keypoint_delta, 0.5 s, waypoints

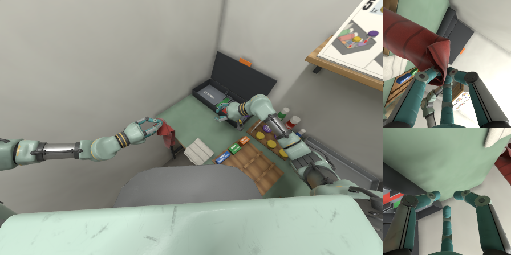R 155 587 473, -55 75 37, -80 -59 0, 32, tips 0 -24 146, 20 12 146, -21 12 147. L -149 494 353, 71 24 66, -50 -48 72, 0, tips 0 6 147, 8 -7 148, -5 -3 147. Base. Head -3 56. Camera 1493, 0 83 55, 100 0 0

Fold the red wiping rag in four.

R500500500503503500496498500t500500500i500500500m500500500 L504488504478502526514538466t500472480i465522468m532518469 B500500500 E503500
